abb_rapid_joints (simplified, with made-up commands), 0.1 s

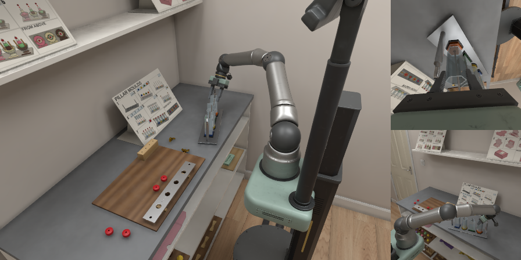R joints 72 60 47 65 -12 80 -110, 498 -392 947, 13 48 -87, -97 26 0, 48. Torso joints 509. Camera -30 874 1671, 38 -73 -57, -90 -43 -5
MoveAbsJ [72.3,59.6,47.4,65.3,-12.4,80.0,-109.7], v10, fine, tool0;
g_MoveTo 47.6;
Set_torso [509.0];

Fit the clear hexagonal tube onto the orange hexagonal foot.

MoveAbsJ [72.4,60.3,47.0,66.0,-12.7,78.7,-110.1], v100, fine, tool0;
g_MoveTo 37.7;
